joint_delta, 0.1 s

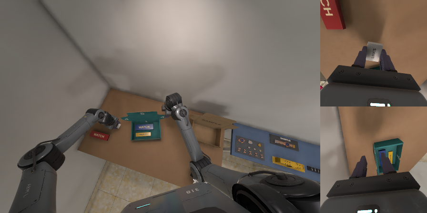R joints 1 -9 -8 104 -5 -105 -67, 432 -112 236, 1 14 -99, -98 18 1, 42. L joints 54 34 -93 61 -54 -14 -16, 479 293 74, 0 0 -100, 78 -63 0, 39. Torso joints 662. Base. Camera 214 -14 969, 35 -9 -93, -24 -97 0

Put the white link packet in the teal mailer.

R500500500500500500500500 L502510511517488491528496 B500500500
